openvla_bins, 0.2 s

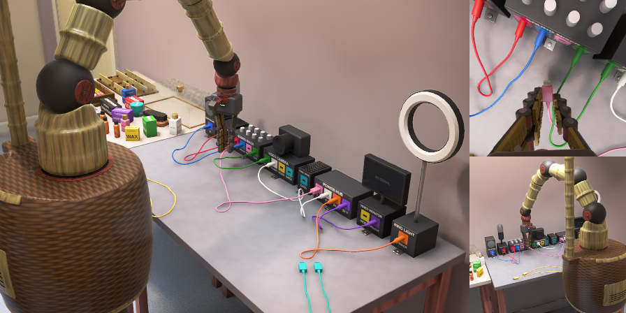R -26 -35 1976, -1 91 43, 88 20 -42, 17. Base. Camera 1697, 0 -90 -43

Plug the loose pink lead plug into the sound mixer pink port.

138 124 146 129 176 149 0 128 128 128
